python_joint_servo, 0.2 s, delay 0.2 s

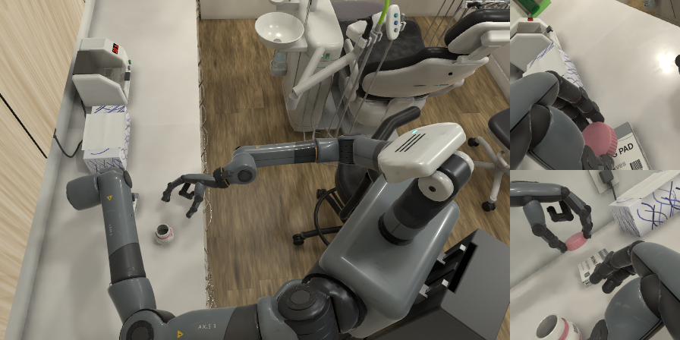R joints 32 31 -47 87 -113 19 -129, 555 120 188, -6 90 -43, 100 6 -1, 72, tips 17 2 124, 28 91 125, 6 91 125, -13 40 66. L joints 54 55 -47 83 84 -59 -15, 688 209 222, -1 0 -100, -69 73 0, 35, tips 16 -22 123, 26 -73 125, 6 -75 124, -14 -43 57. Torso joints 710. Camera 110 403 1156, 30 -46 -84, -78 -63 6
right.servo_j([0.565, 0.548, -0.826, 1.524, -1.974, 0.340, -2.255])
right.gripper.move(0.072)
right.move_thumb(0.017, 0.002, 0.124)
right.move_index(0.028, 0.091, 0.125)
right.move_middle(0.006, 0.091, 0.125)
right.move_ring(-0.013, 0.040, 0.066)
left.servo_j([0.943, 0.959, -0.817, 1.455, 1.459, -1.023, -0.268])
left.gripper.move(0.035)
left.move_thumb(0.016, -0.022, 0.123)
left.move_index(0.026, -0.073, 0.125)
left.move_middle(0.006, -0.075, 0.124)
left.move_ring(-0.014, -0.043, 0.057)
torso.move(0.710)

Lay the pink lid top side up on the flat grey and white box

right.servo_j([0.408, 0.676, -0.613, 1.667, -1.988, 0.474, -1.934])
right.move_index(0.027, 0.091, 0.125)
left.servo_j([0.989, 0.895, -0.812, 1.321, 1.527, -1.058, -0.440])
left.gripper.move(0.020)
left.move_thumb(0.019, -0.046, 0.116)
left.move_index(0.025, -0.059, 0.122)
left.move_middle(0.006, -0.065, 0.122)
left.move_ring(-0.013, -0.043, 0.057)
